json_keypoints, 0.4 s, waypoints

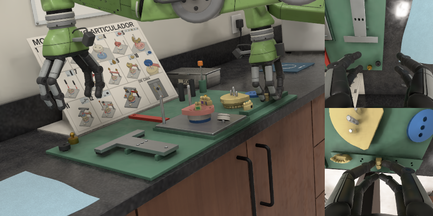R 384 -70 36, -8 -1 -100, 14 -99 0, 13, tips 19 -14 147, 18 14 147, -18 7 147, -18 -8 147. L 569 421 144, 0 0 -100, -2 100 0, 80, tips 18 48 147, 18 -48 147, -18 -48 147, -18 48 146. Base. Camera -199 929 327, 68 -68 -25, -72 -68 -13
{"right": {"points": [393.8, -68.8, 155.3, 381.5, -54.1, 35.8, 386.1, -86.3, 35.7], "thumb": [18.6, -14.1, 146.8], "index": [18.4, 14.4, 146.6], "middle": [-18.4, 6.5, 146.9], "ring": [-18.4, -7.7, 146.7]}, "left": {"points": [568.8, 421.2, 264.2, 567.8, 471.2, 144.2, 570.1, 371.0, 144.2], "thumb": [18.4, 47.9, 146.5], "index": [18.4, -48.3, 146.9], "middle": [-18.4, -47.9, 146.8], "ring": [-18.4, 47.9, 146.4]}, "base": [0.0, 0.0, 0.000]}

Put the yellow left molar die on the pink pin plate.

{"right": {"points": [393.8, -68.7, 155.1, 382.4, -60.3, 35.5, 385.2, -80.1, 35.5], "thumb": [18.6, -6.1, 143.7], "index": [18.4, 4.3, 142.5], "middle": [-18.4, -2.7, 142.0], "ring": [-18.4, 1.4, 141.8]}, "left": {"points": [568.8, 421.1, 264.3, 567.8, 471.3, 144.2, 570.1, 370.7, 144.3], "thumb": [18.4, 47.3, 146.5], "index": [18.4, -48.6, 146.9], "ring": [-18.4, 47.8, 146.3]}, "base": [-0.1, 0.0, 0.000]}
